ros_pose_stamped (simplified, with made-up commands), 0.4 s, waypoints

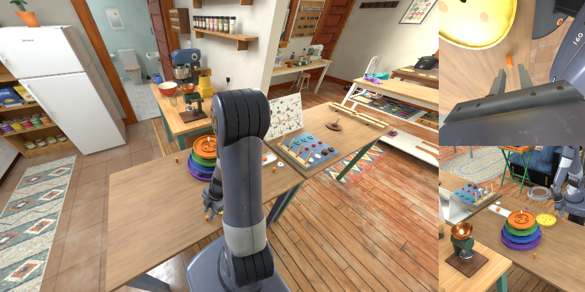R 289 11 72, -6 34 -94, -99 -14 1, 29. Base. Head -30 42. Camera 13 112 749, 65 -37 -67, -49 -87 0
pose: {position: {x: 0.2886, y: 0.0109, z: 0.0718}, orientation: {x: -0.744, y: 0.645, z: 0.134, w: 0.112}}
gripper: {position: 0.0289}
base: {forward: 0.0000, left: 0.0000, turn_left: 0.000}
head: {pan: -0.516, tilt: 0.734}

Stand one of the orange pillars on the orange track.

pose: {position: {x: 0.2923, y: 0.0192, z: 0.0321}, orientation: {x: -0.744, y: 0.645, z: 0.134, w: 0.112}}
